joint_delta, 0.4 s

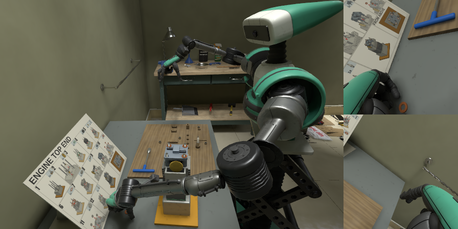R joints 93 68 -68 113 77 -78 35, 508 -245 321, 0 1 -100, 98 17 1, 96, tips 15 -13 123, 23 104 125, 6 106 125, -10 40 66, -22 39 59. L joints 74 65 -96 73 120 -35 -50, 541 384 2, -2 0 -100, -79 61 1, 15, tips 17 -26 107, 17 -68 108, 6 -44 75, -10 -40 66, -21 -39 60. Torso joints 280. Base. Camera 241 828 646, 22 -87 -44, -97 -22 -4

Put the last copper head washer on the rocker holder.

R500499500499500500500500t500500500i500501500r500500500l501500499 L487492505488508506487499t500498500i500501500m500500500r500500500l501500500 B500500500
